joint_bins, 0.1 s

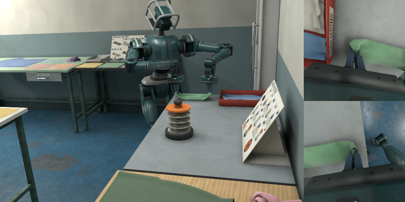R joints 80 20 -92 109 79 -86 120, 372 -9 48, 2 4 -100, -51 -86 -5, 4. L joints 85 41 -94 93 86 -82 22, 492 187 49, 0 -1 -100, -51 -86 1, 6. Torso joints 323. Base. Camera 2468 -714 712, -92 23 -31, 26 96 -6

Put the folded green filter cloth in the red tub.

131 127 131 127 130 126 128 10 131 129 130 127 130 125 126 11 128 128 128 128
